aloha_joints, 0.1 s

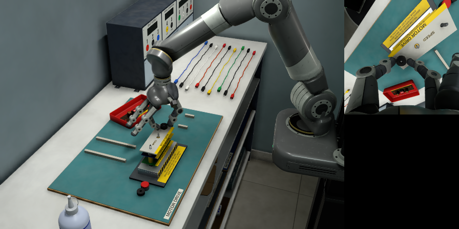R joints -24 23 -21 107 -6 61 -57, 570 58 151, 0 0 -100, 78 62 0, 28, tips 0 -27 175, 30 124 157, 0 24 178, -30 124 157. Torso joints 860. Base. Camera 207 1214 992, 23 -80 -55, -96 -27 -1
[-0.419, 0.407, -0.370, 1.865, -0.101, 1.056, -0.991, 0.19, 0.000, -0.027, 0.175, 0.030, 0.124, 0.157, 0.000, 0.024, 0.178, -0.030, 0.124, 0.157, 0.860, 0.000, 0.000, 0.000]

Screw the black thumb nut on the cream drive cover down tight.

[-0.408, 0.403, -0.356, 1.867, -0.108, 1.054, -1.202, 0.14, 0.000, -0.023, 0.176, 0.030, 0.124, 0.157, 0.000, 0.019, 0.178, -0.030, 0.124, 0.157, 0.860, 0.000, 0.000, 0.000]
